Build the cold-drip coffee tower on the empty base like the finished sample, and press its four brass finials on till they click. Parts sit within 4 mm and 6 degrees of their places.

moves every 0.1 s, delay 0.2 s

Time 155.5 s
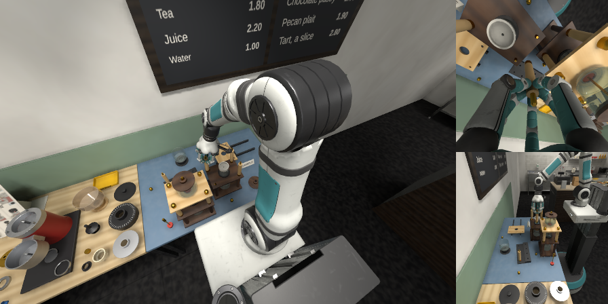C552 R477656360479598493406478472016t500484646i515495646m509513646r490513646l485495646e524532294 E475552

R516518478499493501500
R509519488499496500500
R504516495500498500500
R502508499
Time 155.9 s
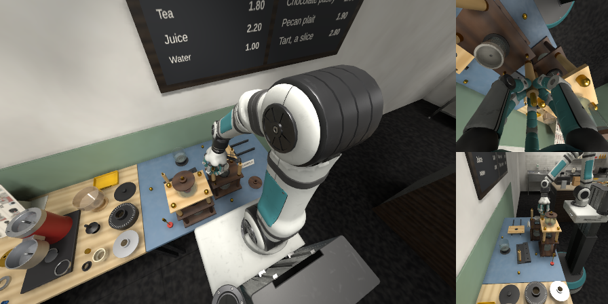C552 R485663348479597490411477461016t500484646i515495646m509513646r490513646l485495646e528531288 E475552

hold
hold
R501499500501500497500
R501500500502500495500
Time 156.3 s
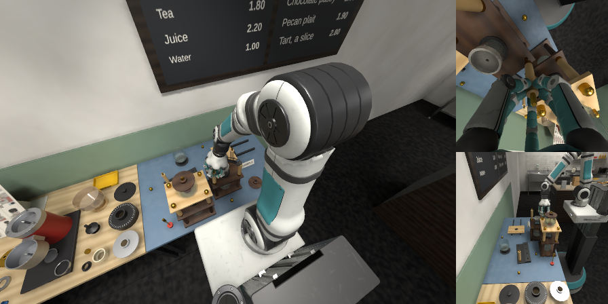C552 R485667348479597491411477460016t500484646i515495646m509513646r490513646l485495646e527531290 E475552

hold
R501499500501500499500
hold
hold
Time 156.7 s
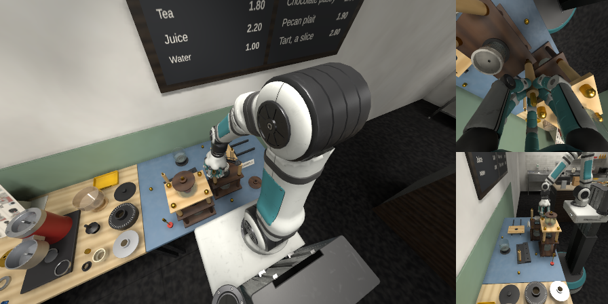C552 R485667348484598492410482459016t500484646i515495646m509513646r490513646l485495646e527531290 E475552

hold
R501501500
R501503500
R501505500
R501505500
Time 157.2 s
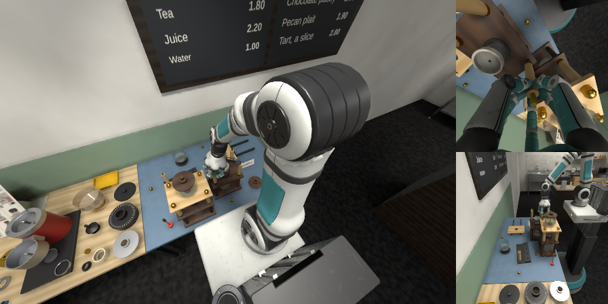C552 R485667348484598493410482459016t500484646i515495646m509513646r490513646l485495646e527531290 E475552

R501505500
R502505500
R502505500
R501505499
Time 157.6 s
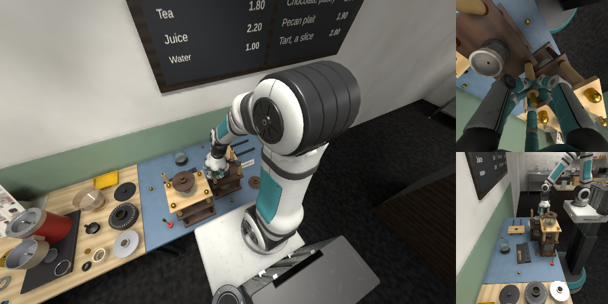C552 R485670348484598493410482459016t500484646i515495646m509513646r490513646l485495646e526532292 E475552

R501505499
R501505500
R501503500t500520488m486479484r517477481l524508483
hold
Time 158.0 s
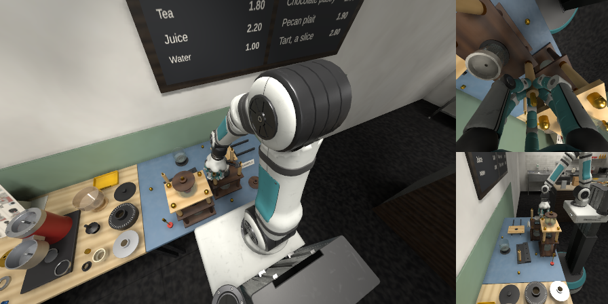C552 R485672348484598493410482459016t500484646i515495646m509513646r490513646l485495646e525532294 E475552

hold
hold
R501499500
hold
hold
